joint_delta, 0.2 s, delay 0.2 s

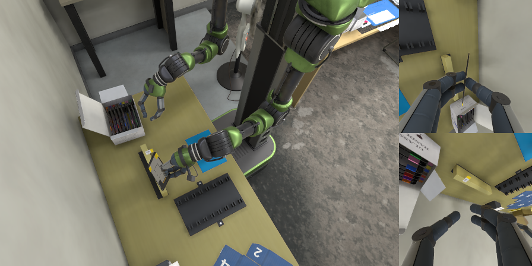R joints -25 -6 126 -33 -71 -87, 537 -46 1029, 58 44 -69, -60 80 0, 18, tips 0 -18 145, 12 17 146, -12 17 147. L joints 9 -2 122 34 -51 149, 597 216 1045, 56 -16 -81, 77 -27 58, 0, tips 0 6 145, 12 -7 147, -12 -8 146. Torso joints 682. Base. Camera 673 537 1963, -25 -38 -89, -84 55 0

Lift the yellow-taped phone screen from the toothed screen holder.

R374503455322477804501t500500500i500500500m500500500 L389431532448673446500t500480489i500518491m500517491 B500500500
